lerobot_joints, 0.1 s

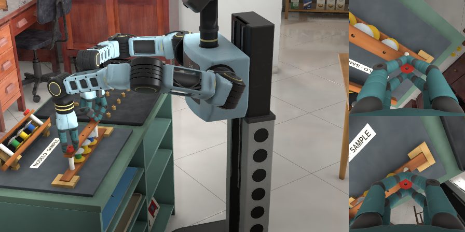R joints 82 39 -76 105 87 -100 -142, 453 -125 112, -1 1 -100, -89 -46 0, 0, tips 19 -7 129, 19 3 129, -19 5 130, -19 -6 130. L joints 114 12 -126 68 -55 74 137, 562 86 110, 0 0 -100, -8 100 0, 0, tips 19 3 129, 19 -4 129, -19 -3 129, -19 4 130. Torso joints 599. Base. Camera 602 1657 947, -22 -87 -43, -97 26 -2
{"right_j1.pos": 82.3, "right_j2.pos": 38.9, "right_j3.pos": -76.4, "right_j4.pos": 105.2, "right_j5.pos": 86.7, "right_j6.pos": -99.6, "right_j7.pos": -142.3, "right_grip.pos": 0, "right_thumb_x.pos": 18.6, "right_thumb_y.pos": -7.5, "right_thumb_z.pos": 129.2, "right_index_x.pos": 18.6, "right_index_y.pos": 2.6, "right_index_z.pos": 129.4, "right_middle_x.pos": -18.6, "right_middle_y.pos": 4.9, "right_middle_z.pos": 129.5, "right_ring_x.pos": -18.6, "right_ring_y.pos": -6.4, "right_ring_z.pos": 130.2, "left_j1.pos": 114.1, "left_j2.pos": 11.8, "left_j3.pos": -126.3, "left_j4.pos": 67.5, "left_j5.pos": -55.2, "left_j6.pos": 73.5, "left_j7.pos": 137.2, "left_grip.pos": 0, "left_thumb_x.pos": 19.2, "left_thumb_y.pos": 3.0, "left_thumb_z.pos": 129.3, "left_index_x.pos": 18.6, "left_index_y.pos": -4.0, "left_index_z.pos": 129.3, "left_middle_x.pos": -18.6, "left_middle_y.pos": -3.1, "left_middle_z.pos": 129.3, "left_ring_x.pos": -18.6, "left_ring_y.pos": 4.5, "left_ring_z.pos": 129.7, "t1.pos": 599.1, "forward.pos": 0.0, "left.pos": 0.0, "turn_left.pos": 0.0}

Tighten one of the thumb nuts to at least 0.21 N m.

{"right_j1.pos": 82.4, "right_j2.pos": 38.8, "right_j3.pos": -76.5, "right_j4.pos": 105.2, "right_j5.pos": 86.6, "right_j6.pos": -99.6, "right_j7.pos": -106.9, "right_grip.pos": 0, "right_thumb_x.pos": 18.7, "right_thumb_y.pos": -1.0, "right_thumb_z.pos": 126.2, "right_index_x.pos": 18.6, "right_index_y.pos": -8.9, "right_index_z.pos": 122.9, "right_middle_x.pos": -18.6, "right_middle_y.pos": -9.1, "right_middle_z.pos": 123.0, "right_ring_x.pos": -18.6, "right_ring_y.pos": 8.6, "right_ring_z.pos": 122.7, "left_j1.pos": 111.9, "left_j2.pos": 13.4, "left_j3.pos": -122.1, "left_j4.pos": 67.8, "left_j5.pos": -59.7, "left_j6.pos": 75.4, "left_j7.pos": 104.4, "left_grip.pos": 0, "left_thumb_x.pos": 18.2, "left_thumb_y.pos": -5.0, "left_thumb_z.pos": 125.3, "left_index_x.pos": 18.6, "left_index_y.pos": 10.0, "left_index_z.pos": 122.3, "left_middle_x.pos": -18.6, "left_middle_y.pos": 9.4, "left_middle_z.pos": 122.3, "left_ring_x.pos": -18.6, "left_ring_y.pos": -9.5, "left_ring_z.pos": 122.2, "t1.pos": 599.8, "forward.pos": 0.2, "left.pos": 0.1, "turn_left.pos": 0.0}
